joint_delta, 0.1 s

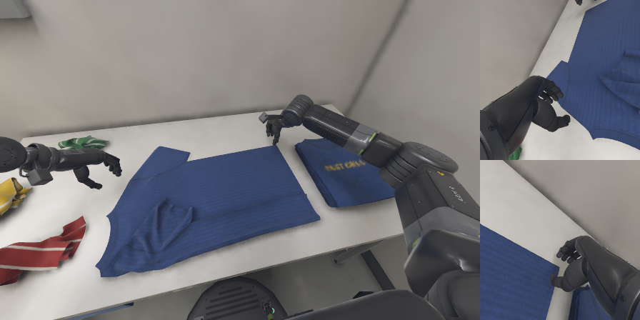R joints 71 46 -70 84 52 -62 40, 616 -270 882, 0 1 -100, 100 1 0, 41, tips 15 19 124, 21 75 125, 4 75 125, -13 76 122, -28 77 109. L joints 50 65 -40 102 85 -67 -16, 483 310 929, 0 0 -100, -73 69 0, 42, tips 15 -19 124, 21 -75 125, 4 -75 126, -12 -75 122, -28 -77 109. Torso joints 275. Base. Head -12 45. Camera 98 -16 1363, 65 -15 -74, -21 -98 1

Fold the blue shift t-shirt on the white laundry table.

R496496499487502511488501t500500500i500500500m500500500r500501500l500500500 L527435478450447493523501t500500500i500500500m500500500r500500500l500499500 B500500500
